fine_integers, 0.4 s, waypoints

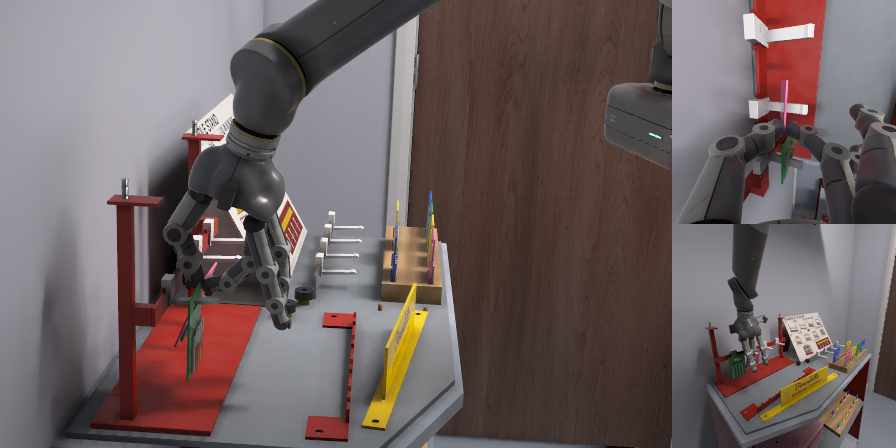R 714 47 155, 27 -19 -94, -91 25 -32, 0, tips 0 -11 175, 30 94 176, 0 9 177, -30 108 170. Base. Camera 775 1270 564, -17 -95 -27, -99 17 4
71354,4712,15515,-17930,24024,-4901,0,0,-1133,17525,3034,9423,17591,0,917,17712,-3034,10784,17043,0,0,0

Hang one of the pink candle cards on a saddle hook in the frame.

71367,4730,15503,-17827,23900,-5208,204,0,-1427,17535,3034,9431,17584,0,1251,17755,-3034,10802,17035,2,0,-1
